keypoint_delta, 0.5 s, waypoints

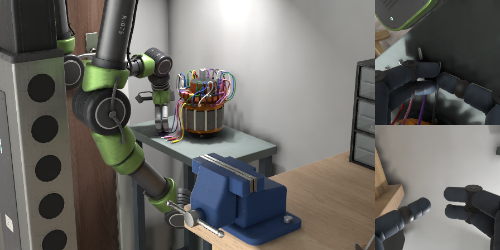R 192 673 1459, 77 0 64, -64 -1 77, 14, tips 0 -16 130, 12 15 131, -12 15 131. L -83 667 1918, 5 95 -29, 6 29 96, 0, tips 0 8 129, 12 -6 130, -12 -8 131. Base. Camera 672, 0 32 95, 100 1 0

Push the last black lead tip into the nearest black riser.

R500500500t500500500i500500500m500500500 L500500501500500500500500500t500498499i500503499m500503499 B500500500
